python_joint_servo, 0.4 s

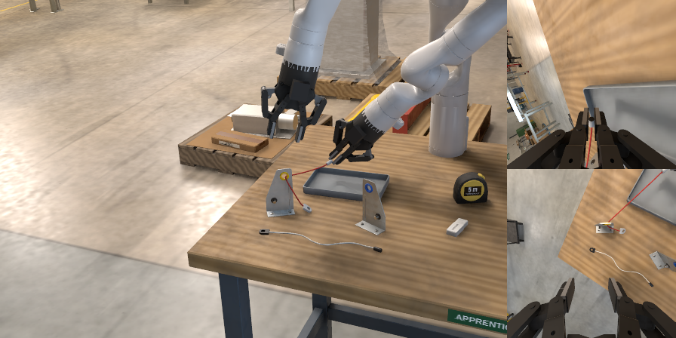R joints 41 35 47 81 -21 60 -111, 623 -236 242, 23 -11 -97, -87 42 -26, 50. L joints 67 55 2 81 45 4 50, 397 -362 73, 34 -57 -75, -22 72 -65, 7. Camera 1287 837 758, -43 -79 -43, -86 50 -7
right.servo_j([0.724, 0.618, 0.818, 1.415, -0.359, 1.055, -1.939])
right.gripper.move(0.050)
left.servo_j([1.163, 0.958, 0.031, 1.405, 0.787, 0.077, 0.869])
left.gripper.move(0.007)

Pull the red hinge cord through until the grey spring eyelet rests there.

right.servo_j([0.723, 0.619, 0.817, 1.414, -0.359, 1.057, -1.939])
left.servo_j([1.001, 1.012, -0.354, 1.236, 0.740, 0.466, 1.205])
left.gripper.move(0.000)
